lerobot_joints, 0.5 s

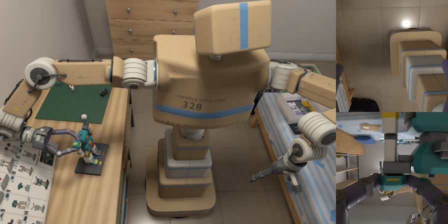R joints 163 78 137 66 -21 105 -76, 183 -512 1020, 10 95 -30, -99 12 4, 24, tips 0 -20 145, 0 21 146. L joints 114 32 -100 116 -84 19 -96, 346 221 1026, 0 0 -100, 0 -100 0, 126, tips 0 75 146, 0 -74 147. Torso joints 529. Base. Camera 615 -227 1784, -61 9 -79, 6 100 7
{"right_j1.pos": 162.8, "right_j2.pos": 78.3, "right_j3.pos": 137.5, "right_j4.pos": 66.0, "right_j5.pos": -20.6, "right_j6.pos": 104.8, "right_j7.pos": -75.8, "right_grip.pos": 19, "right_thumb_x.pos": 0.0, "right_thumb_y.pos": -20.0, "right_thumb_z.pos": 144.6, "right_index_x.pos": 0.0, "right_index_y.pos": 20.9, "right_index_z.pos": 145.8, "left_j1.pos": 114.0, "left_j2.pos": 32.0, "left_j3.pos": -99.7, "left_j4.pos": 116.4, "left_j5.pos": -83.7, "left_j6.pos": 18.7, "left_j7.pos": -96.2, "left_grip.pos": 100, "left_thumb_x.pos": 0.0, "left_thumb_y.pos": 74.6, "left_thumb_z.pos": 146.0, "left_index_x.pos": 0.0, "left_index_y.pos": -74.0, "left_index_z.pos": 146.6, "t1.pos": 528.6, "forward.pos": 0.0, "left.pos": 0.0, "turn_left.pos": 0.0}

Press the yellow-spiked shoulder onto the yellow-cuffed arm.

{"right_j1.pos": 161.7, "right_j2.pos": 79.4, "right_j3.pos": 138.1, "right_j4.pos": 65.7, "right_j5.pos": -19.5, "right_j6.pos": 103.5, "right_j7.pos": -75.2, "right_grip.pos": 7, "right_thumb_x.pos": 0.0, "right_thumb_y.pos": 21.0, "right_thumb_z.pos": 117.6, "right_index_x.pos": 0.0, "right_index_y.pos": -34.8, "right_index_z.pos": 99.0, "left_j1.pos": 114.1, "left_j2.pos": 31.9, "left_j3.pos": -99.7, "left_j4.pos": 116.3, "left_j5.pos": -83.8, "left_j6.pos": 18.9, "left_j7.pos": -96.2, "left_grip.pos": 100, "left_thumb_x.pos": 0.0, "left_thumb_y.pos": 74.6, "left_thumb_z.pos": 146.0, "left_index_x.pos": 0.0, "left_index_y.pos": -74.0, "left_index_z.pos": 146.6, "t1.pos": 527.9, "forward.pos": 0.2, "left.pos": 0.0, "turn_left.pos": 0.0}
